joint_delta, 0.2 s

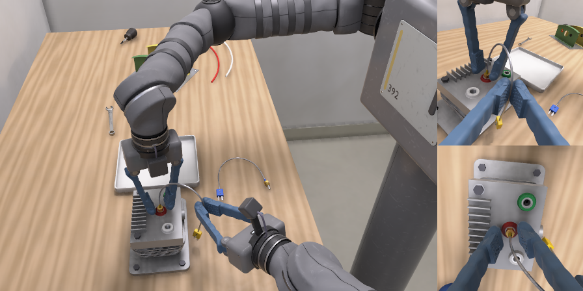R joints 85 18 -85 80 -133 113 109, 582 -43 98, 0 0 -100, -99 -10 0, 21. L joints 74 55 -103 121 134 9 111, 503 19 126, 43 -87 -24, -90 -44 -1, 0. Camera 610 531 731, -19 -73 -65, -97 26 0

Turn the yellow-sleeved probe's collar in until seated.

R542499464486550484263500 L494500504498497499500499
